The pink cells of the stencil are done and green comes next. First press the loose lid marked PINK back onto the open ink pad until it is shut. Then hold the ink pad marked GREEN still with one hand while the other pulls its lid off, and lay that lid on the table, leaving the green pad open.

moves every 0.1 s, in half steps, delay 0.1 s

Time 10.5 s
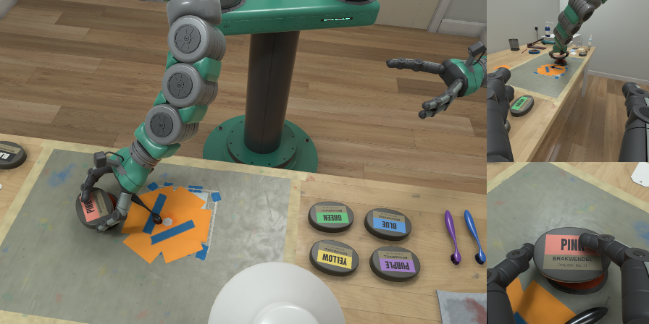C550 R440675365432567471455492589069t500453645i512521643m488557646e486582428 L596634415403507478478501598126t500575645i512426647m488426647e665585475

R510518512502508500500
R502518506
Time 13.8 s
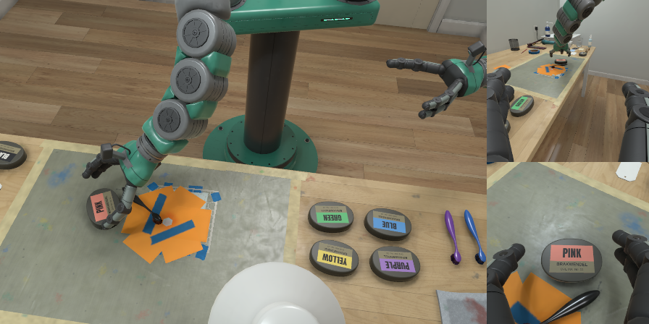C550 R442672367431567474458491590104t500440645i512558647m488564647e489579430 L596635415403507478478501597126t500574646i512428647m488428647e665584476

R538484504504484502500t500509500i500495500m500488500 L474520492508480484500t500492500i500502500m500502500
R530494504508470504500t500506500i500495500m500488500e494474514 L468524490508476480500t500490503i500506502m500506502
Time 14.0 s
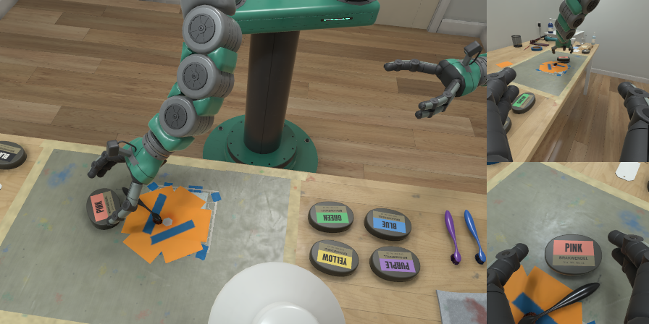C550 R446669367431567472455491589090t500447645i512551647m488557647e490577431 L593636414404512473473500596113t500566646i512436647m488436647e664583479

R534498504510464504500m500495500 L468524490510474476500t500503500i500502500m500502500
R542498504510464502500t500500501i500500499m500499500 L468526490510472476500t500501499
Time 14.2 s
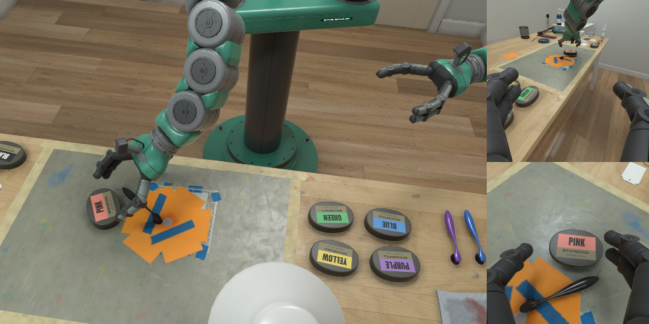C550 R449669368434567466445487583083t500450646i512549647m488551646e489574433 L590640413409520465464500593109t500562647i512436648m488436648e662580482

R550500504510462502500t500501500i500493500m500494500 L468526490510472476500t500501498
R552500504510462502500t500498500i500499500m500497500 L468526490510474476500t500497499i500499499m500499499
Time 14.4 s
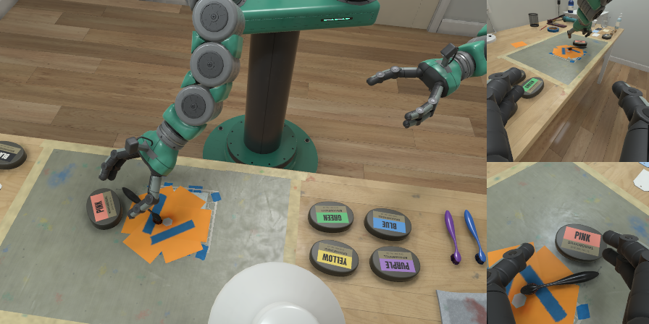C550 R454669368438568460435484574082t500450646i512548646m488550647e490572435 L587642412415529456454500589109t500564646i512438647m488438647e660578486

R552500504510462502500t500501499i500497500 L470524490510474474500t500484502i500512501m500512501
R550498502508464502500t500501500i500502500 L470524490510472474500t500499500i500501500m500501500
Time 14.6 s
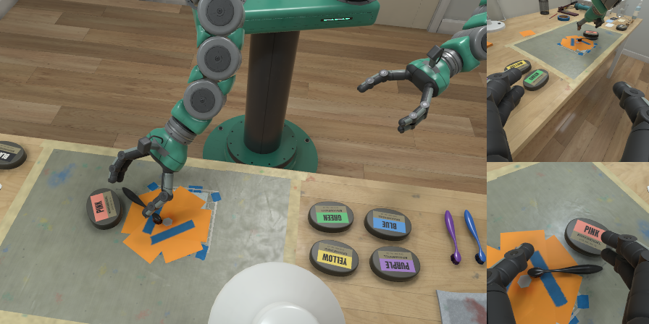C550 R459669368442568455427481566079t500450646i512546646m488547646e490571436 L584645410420535452448500586107t500563646i512438647m488438647e658577487

R552498502510464502500 L472524488510472476500t500492501i500507501m500507501
R552500504510462502500t500501500 L472522488510472476500t500507499i500495499m500495499
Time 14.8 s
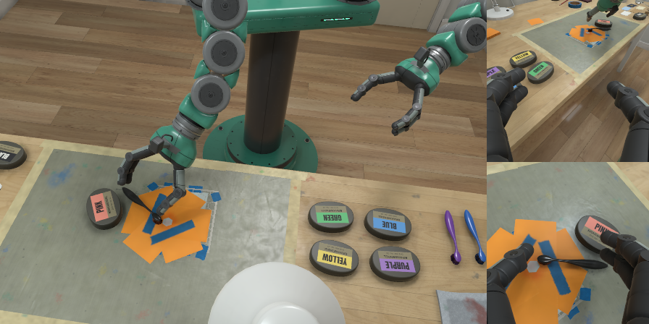C550 R464669368447569450419478555079t500450645i512546646m488547646e491569437 L581648409429544445440503580094t500555647i512444648m488444648e655576489

R548498502510462502500 L474522490510472476500
R550500502510462502500 L474524490510474476500i500496499m500496499
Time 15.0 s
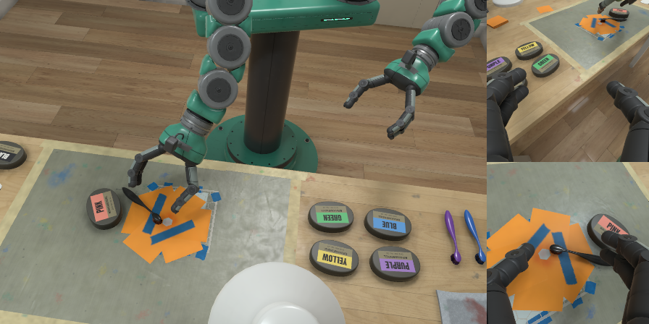C550 R470668368453570446413475543079t500451646i512547647m488547646e492567439 L578650408438551441433505574095t500556647i512444648m488444648e651576490

R550500502510464504500 L472522490510474478500t500502499e446504488
R548500504510464502500 L474522490508474480500e442498480
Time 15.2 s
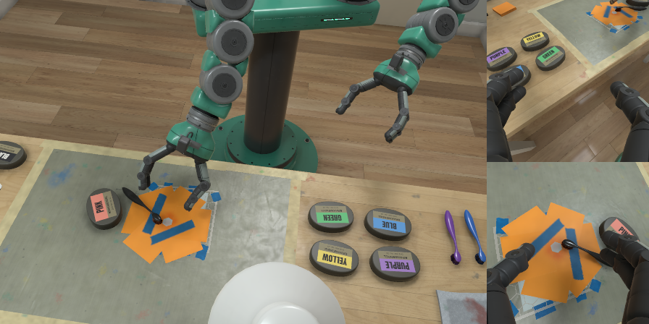C550 R476668368460572442408473530079t500451646i512547647m488547646e493565440 L576653407449558437427508568104t500561646i512440647m488440647e646577490

R540498502508468502500 L478524486502476488500e452510478
R530498500506476502500 L480526486494480498500e468528478
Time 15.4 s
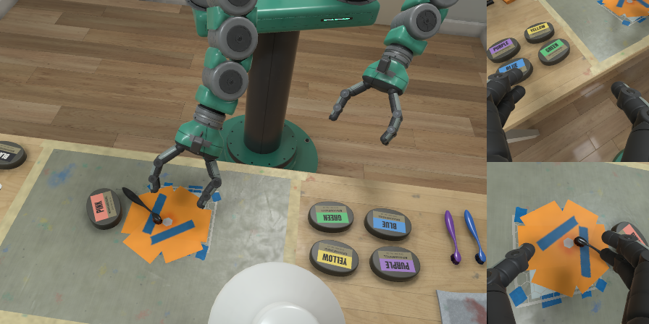C550 R481669369467573440406471516079t500451645i512547647m488547646e495563441 L573656406459564435422512561104t500561646i512440647m488440647e640577488

R528498498506478500500 L478528486490482504500e476538480
R530498498506476500500 L474532484488480508500e472544474
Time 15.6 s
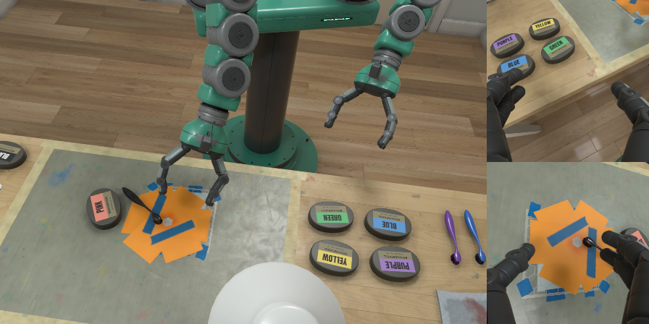C550 R485669369472574439405469506079t500451645i512547647m488547646e496562442 L572659404465563431417514555104t500561646i512440647m488440647e637580486

R538498500508468502500 L472538480486474510500e464556468
R544498500508464504500 L474540478484472510500e458566466
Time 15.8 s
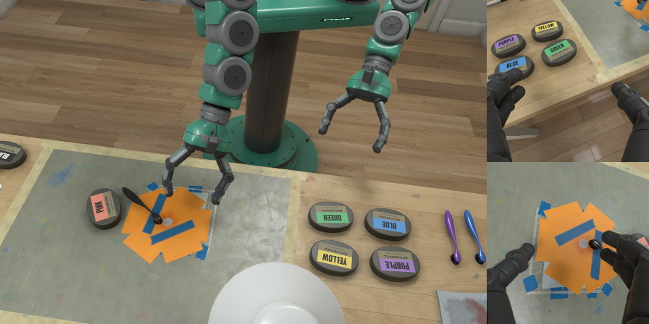C550 R489669369479576439405469495079t500451645i512547647m488547646e497561443 L568663402469558424412513546104t500561645i512440647m488440647e632588481

R546498500510462502500 L474536478482472510500e454566468
R544498498510462502500 L482534482484476510500e456558472
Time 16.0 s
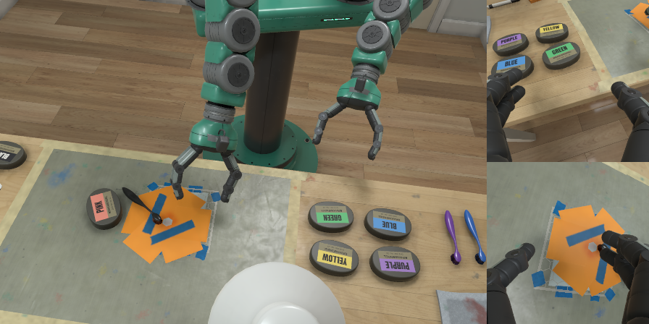C550 R495669369486578439407468481079t500451645i512547647m488547646e499560443 L566667399475552418407512536104t500561645i512440647m488440647e628595478

R542498498510462502500 L488524488488480508500e464542478
R542498498510464502500 L494514492494488504500e476526488
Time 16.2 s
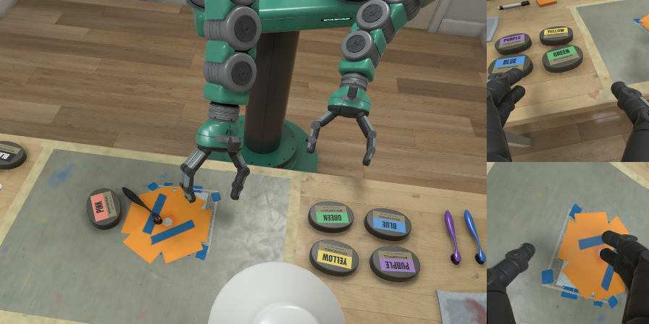C550 R498668369491579440410468470079t500451645i512547646m488547646e499559443 L564669398479547415405511529104t500561645i512440647m488440647e625597477

R544498498510464502500 Le490512494
R546498498510466504500 L502502500498498500500
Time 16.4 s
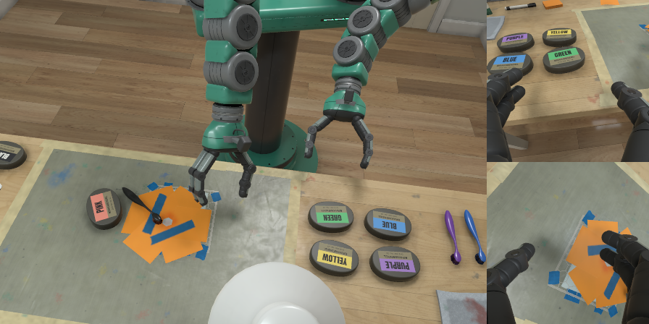C550 R504668368500582443417468454079t500451645i512547646m488547646e503558443 L563671396482545412403510524104t500561645i512440647m488440647e623601475

R548498498512470506500e544500496
R552498496514474506500e558506498
